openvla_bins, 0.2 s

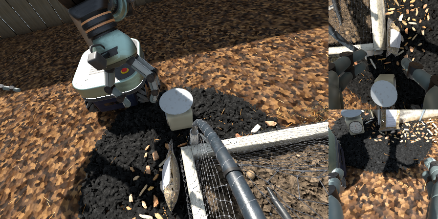R -669 -32 626, 87 43 22, -22 76 -61, 126, tips 0 -75 146, 12 74 147, -12 74 147. L -59 -27 363, 37 79 50, -92 22 33, 57, tips 0 38 145, 12 -36 146, -12 -36 146. Camera 773, -17 -58 -79

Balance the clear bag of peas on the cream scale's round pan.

128 128 128 128 128 128 255 128 128 128 128 128 128 128 128 128 132 154 104 121 138 128 126 128 128 128 128 128 128 128 128 128
